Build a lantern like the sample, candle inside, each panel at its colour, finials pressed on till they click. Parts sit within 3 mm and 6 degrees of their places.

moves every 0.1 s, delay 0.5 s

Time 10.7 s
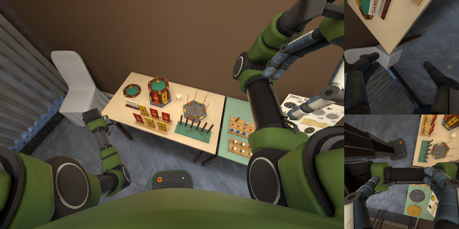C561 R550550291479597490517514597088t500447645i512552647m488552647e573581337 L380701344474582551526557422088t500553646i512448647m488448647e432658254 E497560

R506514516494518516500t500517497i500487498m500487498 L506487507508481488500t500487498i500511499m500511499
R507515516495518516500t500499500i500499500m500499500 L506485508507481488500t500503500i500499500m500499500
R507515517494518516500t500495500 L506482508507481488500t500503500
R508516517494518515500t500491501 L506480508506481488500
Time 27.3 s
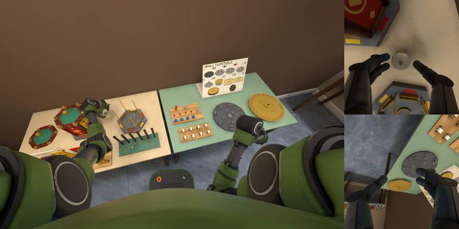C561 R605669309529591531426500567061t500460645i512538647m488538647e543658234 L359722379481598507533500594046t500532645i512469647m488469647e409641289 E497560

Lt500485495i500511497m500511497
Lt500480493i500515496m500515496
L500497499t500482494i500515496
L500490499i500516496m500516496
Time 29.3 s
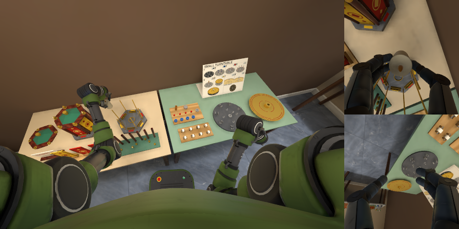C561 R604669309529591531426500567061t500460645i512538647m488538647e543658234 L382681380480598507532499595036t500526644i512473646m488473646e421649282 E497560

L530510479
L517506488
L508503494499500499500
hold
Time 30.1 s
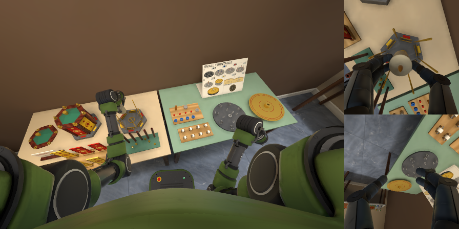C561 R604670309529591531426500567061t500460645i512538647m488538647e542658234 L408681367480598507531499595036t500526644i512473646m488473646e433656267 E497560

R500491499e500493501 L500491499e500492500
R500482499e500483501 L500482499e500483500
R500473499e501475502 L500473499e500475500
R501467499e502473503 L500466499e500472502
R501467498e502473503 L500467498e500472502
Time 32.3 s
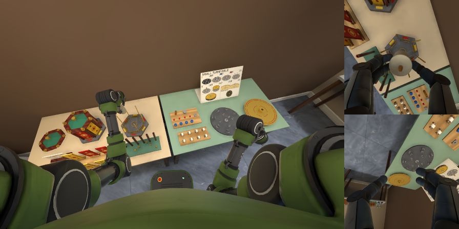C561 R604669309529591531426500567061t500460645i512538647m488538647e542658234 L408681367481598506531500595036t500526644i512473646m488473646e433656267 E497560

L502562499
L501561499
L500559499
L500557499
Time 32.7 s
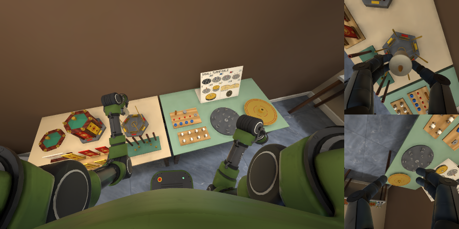C561 R604669309528591531426500567061t500460645i512538647m488538647e542658234 L411694368481598506532500595036t500526644i512473647m488473646e434657265 E497560

L500549499
L500539499
L500523499
hold
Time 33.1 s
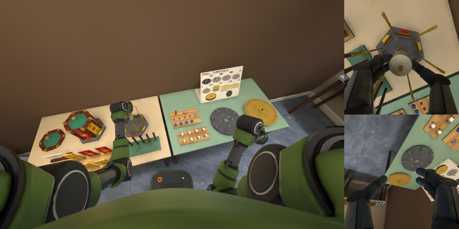C561 R604669309528591531426500567061t500460645i512538647m488538647e542658234 L412715369481598506532500595036t500526644i512473647m488473646e434657264 E497560

Lt500483496i500516495m500516495
hold
hold
hold
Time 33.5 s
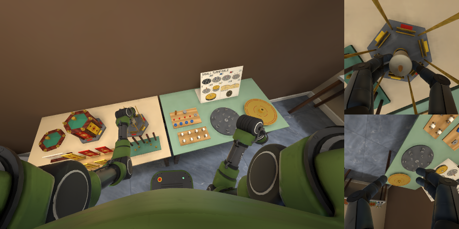C561 R604669309528591531426500567061t500460645i512538647m488538647e542658234 L412731369481598506532500595036t500526644i512473647m488473646e434656266 E497560

L500501499
L500504499499501500500
L500506499
L500507499
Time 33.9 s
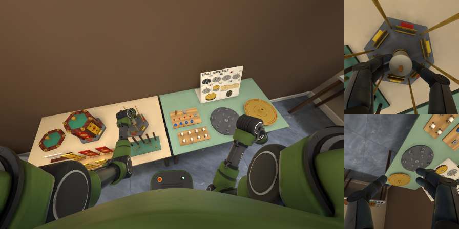C561 R604669309529591531426500567061t500460645i512538647m488538647e542658234 L412733369481598507532500595036t500526645i512474646m488474646e434656266 E497560

L500508499
L500508499
L500508499
L501508499
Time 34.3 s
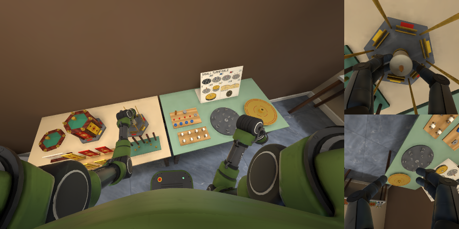C561 R604669309528591531426500567061t500460645i512538647m488538647e542658234 L412734369481598506533500595036t500527645i512474646m488474646e434656267 E497560

L501508499
L500507500
L500505499
hold
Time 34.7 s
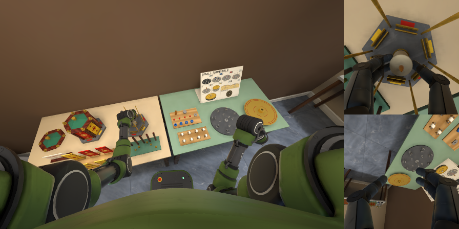C561 R604669309529591531426500567061t500460645i512538647m488538647e542658234 L412737369481598506533501594036t500527645i512474646m488474646e434656268 E497560

hold
hold
hold
L500501499t500491497i500508498m500508498
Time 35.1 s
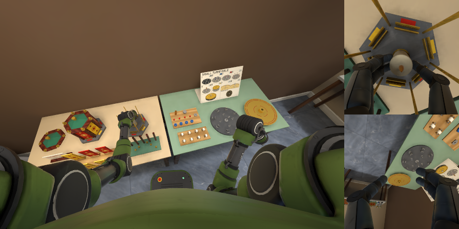C561 R604669309529591531426500567061t500460645i512538647m488538647e542658234 L412740369481598506533501594036t500527645i512474646m488474646e433656269 E497560

Lt500501500i500501500m500501500
L500501499499500500500t500502500i500499500m500499500
Lt500502500i500497500m500497500
Lt500503500i500496500m500496500
Lt500508500i500492500m500492500
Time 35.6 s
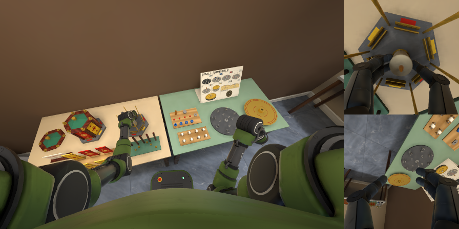C561 R604669309528591531426500567061t500460645i512538647m488538647e542658234 L412740369481598506533501594036t500527645i512474646m488474646e433656269 E497560

Lt500511500i500490500m500490500
hold
hold
Lt500501500
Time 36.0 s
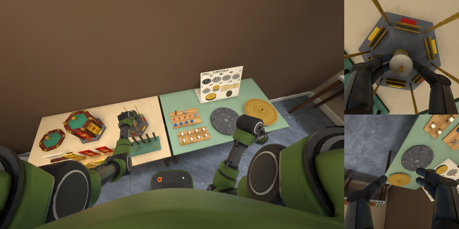C561 R604669309528591531426500567061t500460645i512538647m488538647e542658234 L412740369481598505533501594042t500530645i512471646m488471646e433655270 E497560

hold
hold
hold
hold
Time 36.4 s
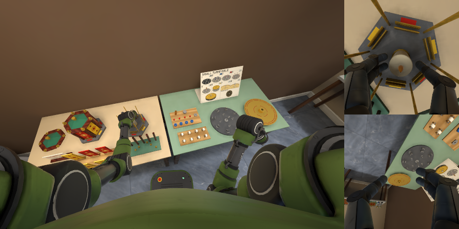C561 R604669309529591531426500567061t500460645i512538647m488538647e542658234 L412740369481598505533501594062t500540645i512462646m488462646e433655270 E497560

L500493499
L500483499
L500467499
L500452499
L499441494t500492500i500508500m500508500
L499437484499501499500t500488500i500512500m500512500
L496439471498503497500t500488500i500512500m500512500
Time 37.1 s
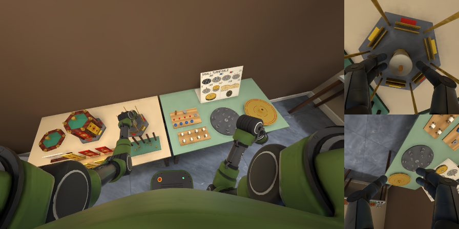C561 R604669309529591531426500567061t500460645i512538647m488538647e542658234 L412739369481598505533501594062t500540645i512461646m488462646e433656269 E497560

L493446457497505496500t500489500i500511500m500511500
L489454446496506494500t500495499i500504499m500504499
L486462438495507494500t500498500i500502500m500502500
L484471434494508493500t500496499i500503500m500503500
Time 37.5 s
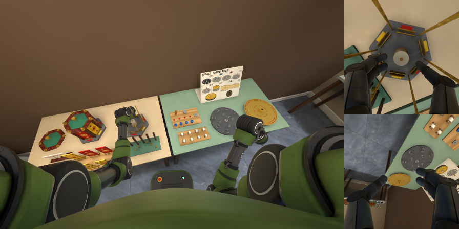C561 R604669309529591531426500567061t500460645i512538647m488538647e542658234 L412722367481598506533501594050t500534645i512467646m488467646e434657263 E497560

L482482431494508493500t500489497i500508498m500508498
L482496431494508493500t500499500i500501500m500501500
L482510433494508493500t500493498i500506499m500505499
L485521444495506495500t500505502i500498501m500498501
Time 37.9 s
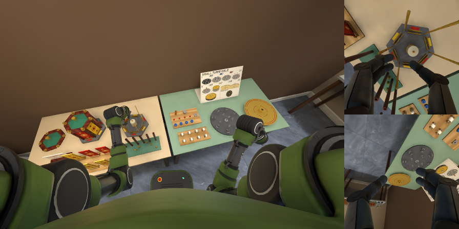C561 R604669309528591531426500567061t500460645i512538647m488538647e542658234 L409705352487599504539502592032t500525645i512475646m488476646e436659252 E497560

L490527460496504497500m500498501
L495523476498502498500i500497501
L498515489
hold
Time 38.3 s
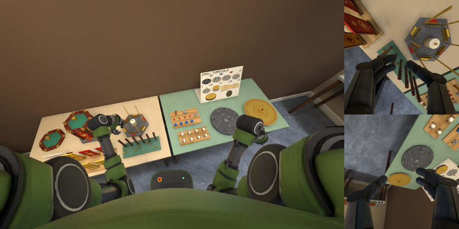C561 R604669310528591531426500567061t500460645i512538647m488538647e542658235 L403702330494600499548504588023t500519644i512480646m488480645e440659242 E497560

hold
hold
hold
L500507499
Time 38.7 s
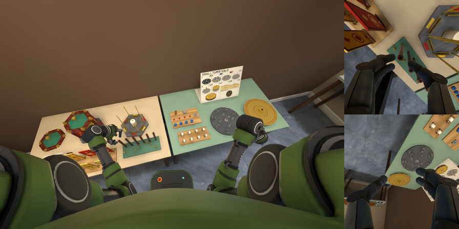C561 R604669310528591531426500567061t500460645i512538647m488538647e542658235 L400709320497600496551505586027t500523645i512478646m488478646e443659238 E497560

L500517500t500496500i500504500m500504500
L500530500t500495500
L500538500t500495500i500505500m500505500
L500537499t500495500i500505500m500505500
L500529499t500495500i500505500m500505500
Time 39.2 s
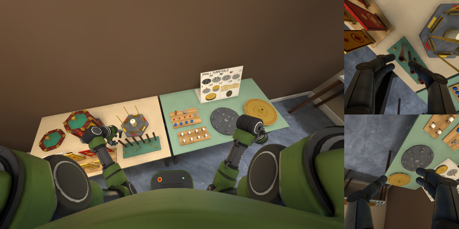C561 R604669310529591531426500567061t500460645i512538647m488538647e542658234 L400710319498600496551505586028t500523645i512478646m488478646e443659237 E497560

L500517499t500495500i500505500m500505500
Lt500495500i500505500m500505500
Lt500495500i500505500m500505500
Lt500499500i500501500m500501500
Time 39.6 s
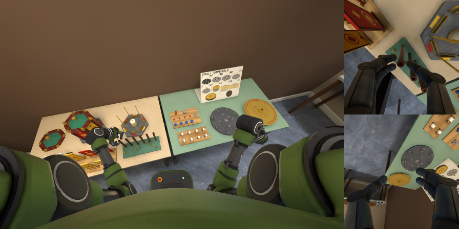C561 R604669310528591531426500567061t500460645i512538647m488538647e542658235 L400720320498600495551505586019t500518645i512482646m488482646e443659238 E497560

Lt500497498i500502499m500502499
Lt500494497i500504498m500504498
Lt500491496i500506497m500506497
L500498499t500492497
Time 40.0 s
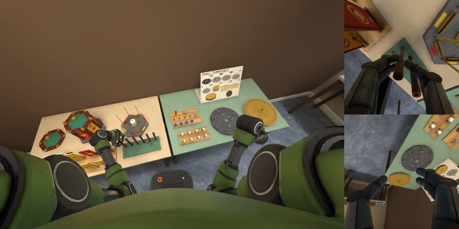C561 R604669310529591531426500567061t500460645i512538647m488538647e542658235 L400726320498600495551505586008t500513646i512488647m488488647e443659238 E497560

L500490499i500506498m500506498
L500480499
L500467499
L500456500
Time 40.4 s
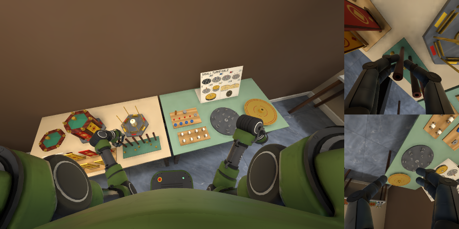C561 R604669310528591531426500567061t500460645i512538647m488538647e542658235 L400726320498600495551505586006t500511645i512488646m488488646e443659238 E497560

L498446503
L496438507
L495434511
L496433515
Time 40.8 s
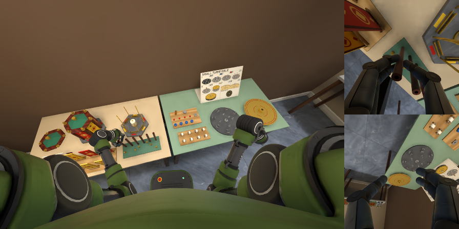C561 R604669310529591531426500567061t500460645i512538647m488538647e542658234 L400722320497600496551505586005t500510645i512489646m488488646e443659238 E497560

L499434518
L501435523500500500500
L503439529
L505446537
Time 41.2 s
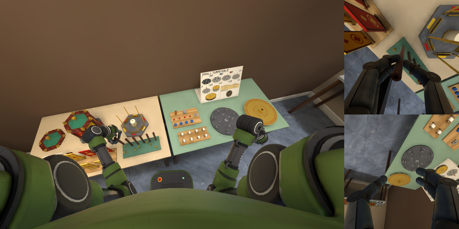C561 R604669310529591531426500567061t500460645i512538647m488538647e542658235 L399704321497600496551505586005t500510645i512489646m488488646e441659240 E497560

L506464546
L507483551
L505502543
L503512529
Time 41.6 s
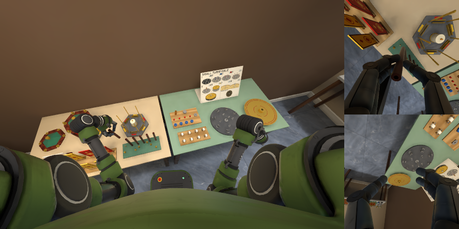C561 R604669310529591531426500567061t500460645i512538647m488538647e543658234 L399683328497600496551505586005t500510645i512489646m488488646e434659250 E497560

L502512513
L501507504
hold
hold
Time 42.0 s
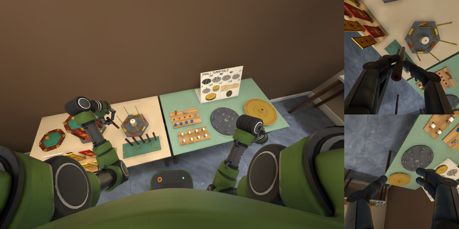C561 R604669309529591531426500567061t500460645i512538647m488538647e543658234 L401672343497600495551505586005t500510645i512489646m488488646e428656265 E497560

hold
hold
hold
L500502497
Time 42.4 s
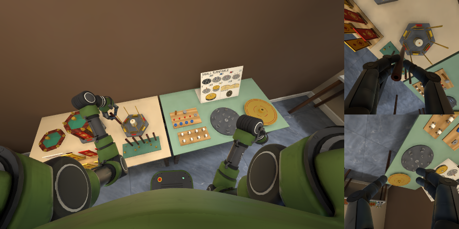C561 R605669309529591531426500567061t500460645i512538647m488538647e542658234 L401675348497600496551505586005t500510645i512489646m488488646e428656266 E497560

L500504496
L500506496
L500506497
L500507498
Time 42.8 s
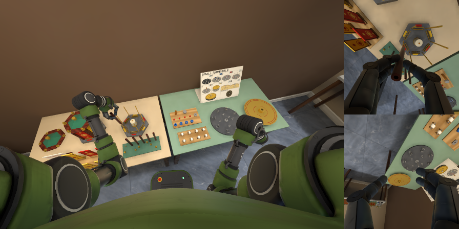C561 R604669309529591531426500567061t500460645i512538647m488538647e542658234 L401675348497600496551505586005t500510645i512489646m488488646e428656266 E497560

L500507499
L500507500
L500506499
L500504499
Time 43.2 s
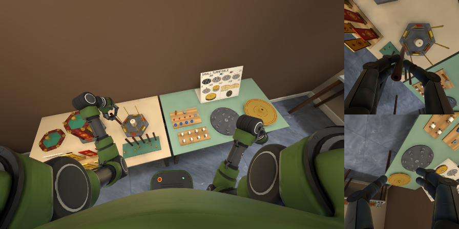C561 R604669309529591531426500567061t500460645i512538647m488538647e542658234 L401677348497600496551505586005t500510645i512489646m488488646e428656265 E497560

hold
hold
hold
L501509500
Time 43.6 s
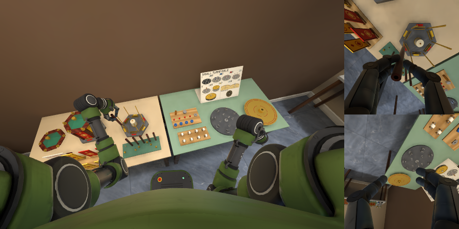C561 R604669309529591531426500567061t500460645i512538647m488538647e542658234 L401679348497600496551505586005t500510645i512489646m488488646e429657264 E497560

L501521502
L502537502
L501548502
L501559500
L500564500
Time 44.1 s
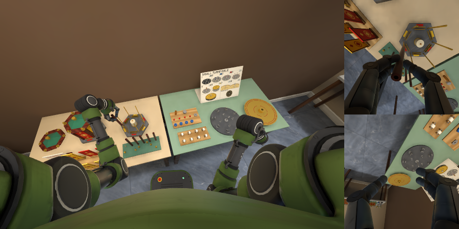C561 R604669309529591531426500567061t500460645i512538647m488538647e542658234 L401680348497600496551505586005t500510645i512489646m488488646e429657263 E497560

L500567499
L501565499
L500554499
L500540499
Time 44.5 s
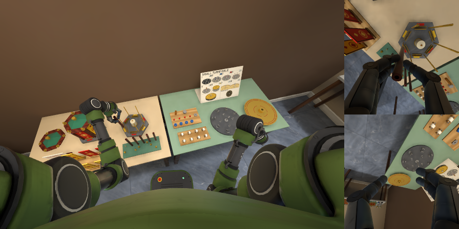C561 R604669309529591531426500567061t500460645i512538647m488538647e542658234 L402692349498600495551505586005t500510645i512489646m488488646e430657261 E497560

L500523499t500498499i500501499m500502499
L500511499t500506500i500494500m500495500
L500504499t500512500i500489500m500490500
L500500499t500512501i500489501m500490500
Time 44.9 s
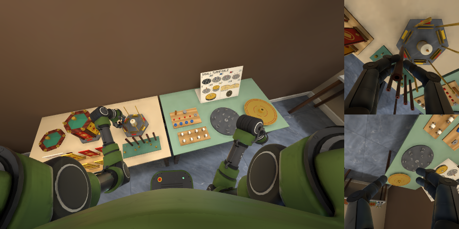C561 R604669309528591531426500567061t500460645i512538647m488538647e542658234 L402714349498600495551505586005t500510645i512490646m488488646e431658259 E497560

L500491499
L500479499
L500464499t500501500i500499500m500499500
L501451499
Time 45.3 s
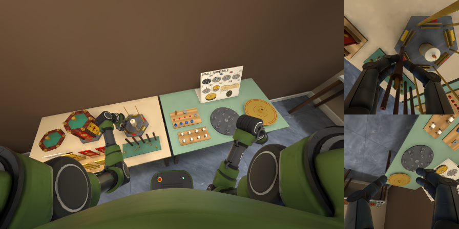C561 R604669309529591531426500567061t500460645i512538647m488538647e542658234 L402723349497600496551505586010t500513645i512487646m488486646e431658259 E497560

L501443497
L503441492
L509450478
L516463462
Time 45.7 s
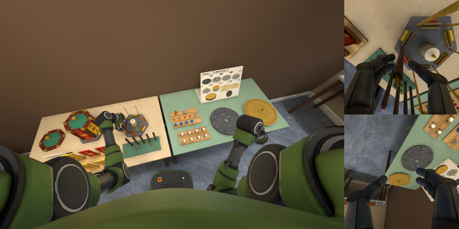C561 R605669309529591531426500567061t500460645i512538647m488538647e542658234 L402719349497600496551505586028t500523645i512478647m488478646e432658258 E497560

L522485449
L523504444
L522523447
L518535456
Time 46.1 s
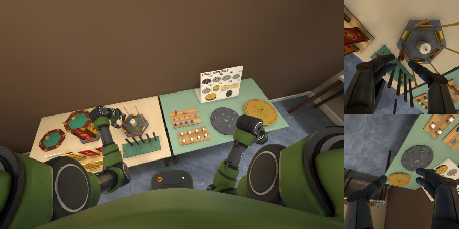C561 R604669309529591531426500567061t500460645i512538647m488538647e542658234 L402701348497600496551505586029t500523645i512478647m488478646e432658257 E497560

L512537470500501500500
L507532483
L503520492
L501511497
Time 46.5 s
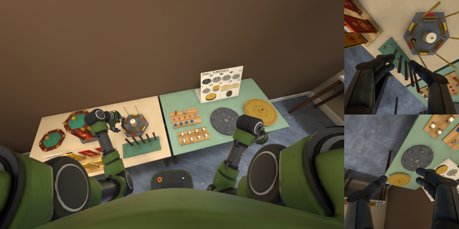C561 R604669309529591531426500567061t500460645i512538647m488538647e542658234 L408696332497600496551505586029t500523645i512478647m488478646e440659242 E497560

hold
hold
hold
L500507499
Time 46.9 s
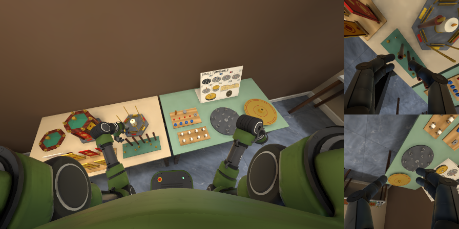C561 R604669310528591531426500567061t500460645i512538647m488538647e542658235 L412708323497600496552505585029t500523645i512478647m488478646e444659234 E497560

L500517499500499500500t500496500i500504500m500503500
L500531499t500495500i500505500m500504500
L500539499i500505500m500504500
L500538499t500495500i500505500m500504500
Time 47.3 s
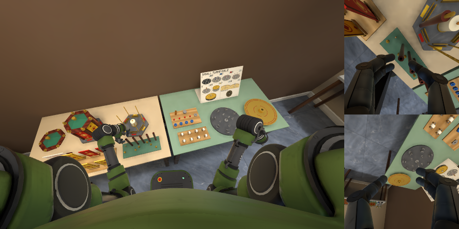C561 R604669310529591531426500567061t500460645i512538647m488538647e542658235 L412709323497600496552505585029t500523645i512478647m488478646e444659233 E497560

L500530499500500500500t500495500i500505500m500504500
L500518499t500495500i500505500m500504500
L500508499t500495500i500505500m500504500
Lt500495500i500505500m500504500
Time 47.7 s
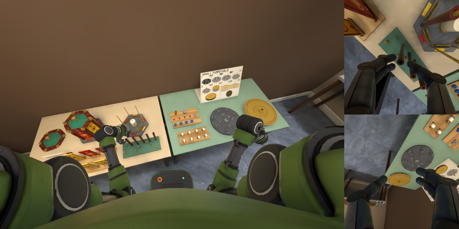C561 R604669310528591531426500567061t500460645i512538647m488538647e542658235 L412718323497600496551505586021t500519645i512482647m488481646e444659233 E497560

Lt500495500i500505500m500504500
Lt500501500i500506500m500499500
Li500506500
Lt500496499i500502499m500503499
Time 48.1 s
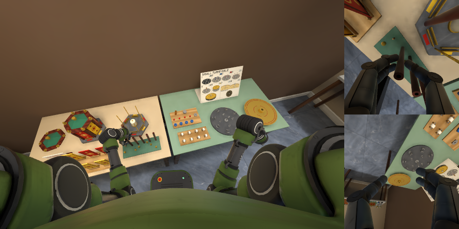C561 R604669310528591531426500567061t500460645i512538647m488538647e542658234 L412726323497600496551505586010t500513645i512487647m488485646e444659234 E497560

L500498499t500491497i500501498m500506498
L500490499t500493498i500502498
L500479499t500494498i500504498m500506498
L500466499m500507498
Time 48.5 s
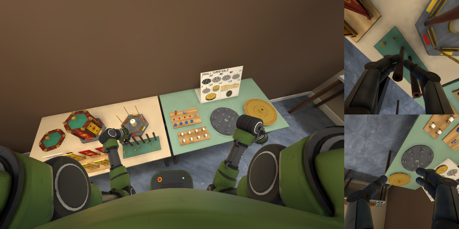C561 R604669310528591531426500567061t500460645i512538647m488538647e542658235 L412726323497600496551505586008t500513646i512492647m488485647e444659234 E497560

L499455501
L498445504i500502499
L498438509
L499434513t500493497m500508497
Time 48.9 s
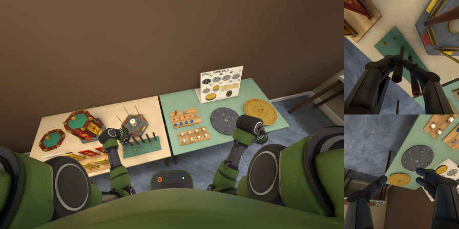C561 R604669310529591531426500567061t500460645i512538647m488538647e542658234 L412722322497600496551505586004t500510645i512494646m488485647e444659233 E497560

L502433517i500502499m500509497
L506433520t500492497i500503499m500510497
L510435523
L515440528t500492497
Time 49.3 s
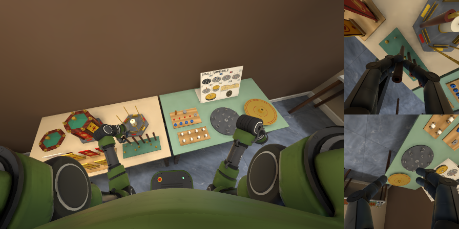C561 R604669310529591531426500567061t500460645i512538647m488538647e542658235 L412704324497600496551505586004t500510645i512494646m488485647e443659235 E497560

L519447535m500510496
L524465543
L526483547
L522502539
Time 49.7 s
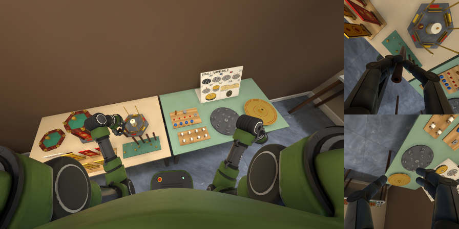C561 R604669310529591531426500567061t500460645i512538647m488538647e542658234 L414682331497600496551505586003t500510645i512494646m488486647e439659244 E497560

L515513526t500494497i500501499m500509496
L507513511t500493496m500510496
Li500502499
Lt500495498i500500501m500508497
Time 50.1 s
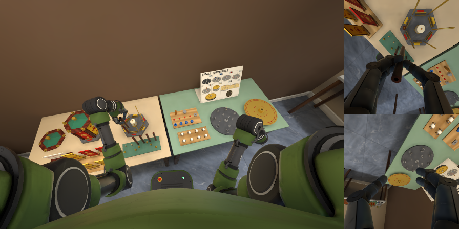C561 R604669309529591531426500567061t500460645i512538647m488538647e542658234 L422672345497600495551505586003t500510645i512494646m488486647e434658259 E497560

L500500499
hold
hold
hold
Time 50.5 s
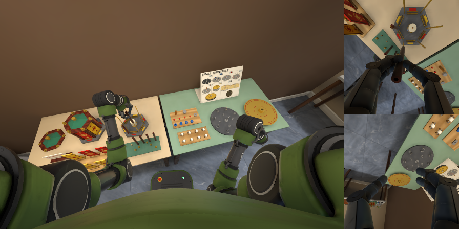C561 R604669309528591531426500567061t500460645i512538647m488538647e542658234 L424675350497600495551505586003t500510645i512494645m488486647e434657262 E497560

L497501498
L495503496
L495505496
L497506497
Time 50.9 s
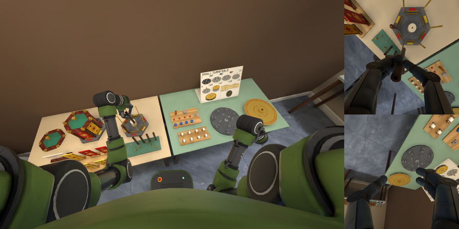C561 R604669309529591531426500567061t500460645i512538647m488538647e542658234 L424675350497600496551505586004t500510645i512494646m488486647e434657262 E497560

L499507499
L500508499
L500508499
L500507498
